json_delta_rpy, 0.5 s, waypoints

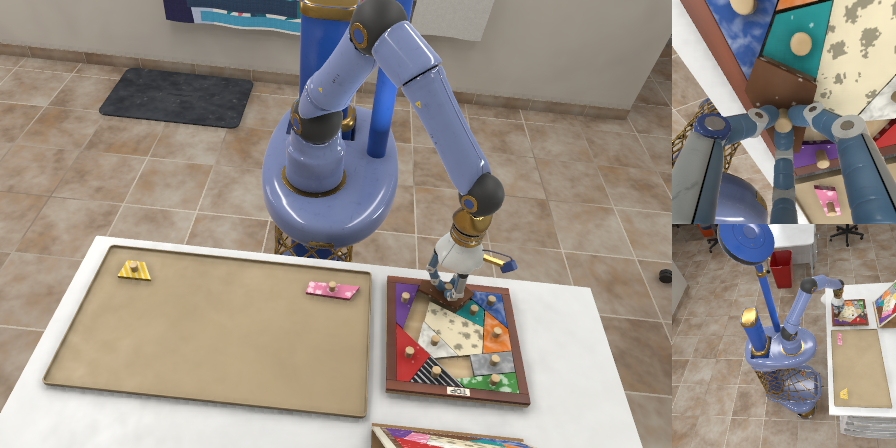R 383 302 961, 0 0 -100, 64 -77 0, 8, tips 0 -14 145, 11 6 146, -9 5 146. Base. Camera 1047 68 1788, -70 0 -72, -8 99 7

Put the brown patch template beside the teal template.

{"arm": {"position": {"x": 2.7, "y": -2.0, "z": -2.7}, "rotation": {"roll": -1.3, "pitch": 5.2, "yaw": 1.3}, "grip": 0.00, "thumb": {"thumb_x": 0.0, "thumb_y": 11.1, "thumb_z": -6.0}, "index": {"index_x": -14.0, "index_y": -10.0, "index_z": -9.0}, "middle": {"middle_x": 15.0, "middle_y": -8.6, "middle_z": -9.5}}, "base": {"forward": 0.2, "left": 0.2, "turn_left": 0.0}}
